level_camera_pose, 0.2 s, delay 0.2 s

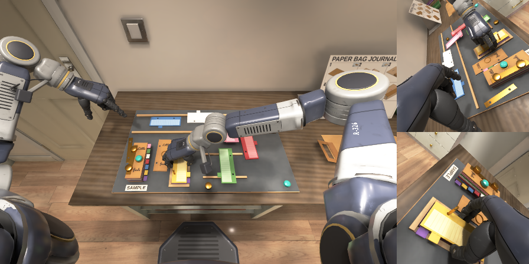R -69 558 255, -2 100 2, -100 -2 -1, 49, tips 15 14 124, 23 78 125, 6 78 125, -10 42 57, -22 41 52. L -312 410 365, 0 100 0, -100 0 -9, 70, tips 15 11 123, 15 -103 124, 6 -43 74, -10 -40 68, -21 -39 62. Base. Head 0 54. Camera 1476, 0 81 58, 100 0 0
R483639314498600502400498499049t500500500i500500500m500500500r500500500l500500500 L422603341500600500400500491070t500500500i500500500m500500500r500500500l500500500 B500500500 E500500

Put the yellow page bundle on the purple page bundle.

R483640314499600502400499499057t500496500i500504500m500504500l501499501 L422603341500600500400500491039t500481495i501526483r500499498l500500497
